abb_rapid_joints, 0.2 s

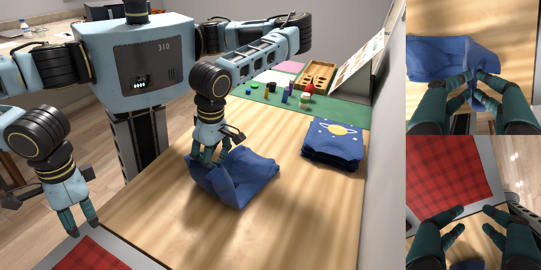R joints 108 81 -108 129 -88 88 44, 366 -298 140, 0 1 -100, -100 -6 0, 30, tips 18 -23 131, 19 23 131, -19 24 131, -19 -23 131. L joints 103 21 -99 109 -80 84 9, 384 19 156, 0 4 -100, 23 -97 -4, 1, tips 18 10 129, 19 -7 128, -19 -9 129, -19 8 129. Torso joints 690. Base. Camera 771 -265 584, -68 45 -58, 55 83 0
T_ROB_R: MoveAbsJ [108.4,81.3,-108.5,129.3,-87.8,87.8,43.9], vmax, fine, tool0;
T_ROB_R: g_MoveTo 29.7;
T_ROB_R: Set_thumb [18.2,-23.2,131.5];
T_ROB_R: Set_index [18.6,22.7,130.8];
T_ROB_R: Set_middle [-18.6,23.6,130.9];
T_ROB_R: Set_ring [-18.6,-23.5,130.9];
T_ROB_L: MoveAbsJ [103.3,21.4,-99.3,108.5,-79.8,84.1,8.8], vmax, fine, tool0;
T_ROB_L: g_MoveTo 0.8;
T_ROB_L: Set_thumb [18.5,10.5,128.8];
T_ROB_L: Set_index [18.6,-6.5,128.1];
T_ROB_L: Set_middle [-18.6,-9.0,128.8];
T_ROB_L: Set_ring [-18.6,8.0,128.8];
Set_torso [690.0];
Set_base [0.0,0.0,0.0];

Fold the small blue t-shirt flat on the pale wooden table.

T_ROB_R: MoveAbsJ [108.4,81.2,-108.5,129.3,-87.8,87.9,43.9], vmax, fine, tool0;
T_ROB_R: Set_index [18.6,23.5,131.1];
T_ROB_R: Set_middle [-18.6,24.0,131.1];
T_ROB_R: Set_ring [-18.6,-24.2,131.0];
T_ROB_L: MoveAbsJ [103.6,32.4,-98.7,117.6,-81.0,81.9,7.2], vmax, fine, tool0;
T_ROB_L: g_MoveTo 0.0;
T_ROB_L: Set_thumb [18.5,-12.4,115.9];
T_ROB_L: Set_index [18.6,25.3,104.2];
T_ROB_L: Set_middle [-18.6,24.9,103.8];
T_ROB_L: Set_ring [-18.6,-25.8,103.8];
